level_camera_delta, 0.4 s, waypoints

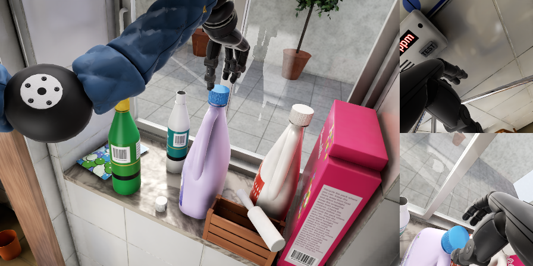R 74 238 575, 1 100 -1, 63 0 77, 57, tips 17 10 124, 27 83 125, 6 84 125, -13 40 67. L -752 153 878, 0 100 0, -40 0 -92, 96, tips 17 13 122, 29 -106 123, 6 -107 125, -18 -107 121. Camera 630, 6 56 82, 99 -11 0

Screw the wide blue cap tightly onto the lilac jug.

R499529501501498501501t500500500i500500500m500500500r500499500 L500500500500500500500
